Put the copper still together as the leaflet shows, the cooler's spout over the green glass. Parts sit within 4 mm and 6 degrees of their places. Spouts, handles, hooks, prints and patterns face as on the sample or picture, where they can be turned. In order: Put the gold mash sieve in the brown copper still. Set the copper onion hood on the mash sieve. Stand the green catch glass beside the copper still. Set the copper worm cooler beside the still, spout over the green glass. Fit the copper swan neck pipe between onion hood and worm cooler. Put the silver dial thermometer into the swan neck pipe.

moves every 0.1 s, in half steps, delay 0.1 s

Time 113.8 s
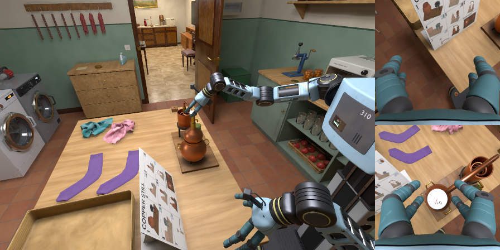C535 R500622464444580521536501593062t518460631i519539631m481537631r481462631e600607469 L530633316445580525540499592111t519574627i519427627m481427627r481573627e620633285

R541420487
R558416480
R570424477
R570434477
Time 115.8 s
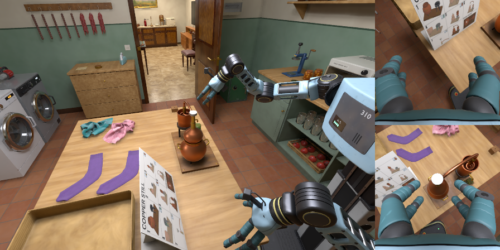C535 R516601458444580521536501593062t518460631i519539631m481537631r481462631e602604474 L530633316445580525540499592111t519574627i519427627m481427627r481573627e620633285

done
